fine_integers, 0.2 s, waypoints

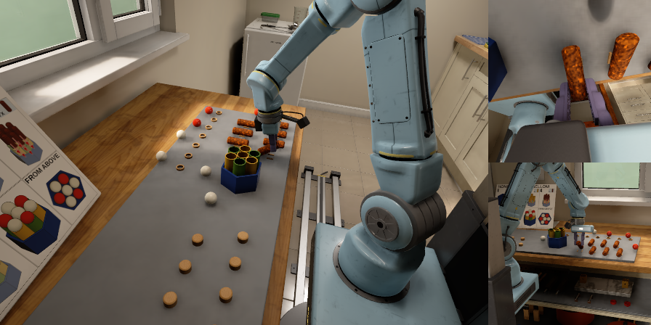R 339 -249 59, -23 -1 -97, 2 -100 1, 22. Base. Camera 291 450 495, 15 -80 -59, -97 -24 8
33915,-24899,5865,31093,224,-3632,2235,0,0,0

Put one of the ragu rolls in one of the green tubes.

34637,-24869,6312,30687,229,-6138,2206,1,-15,0
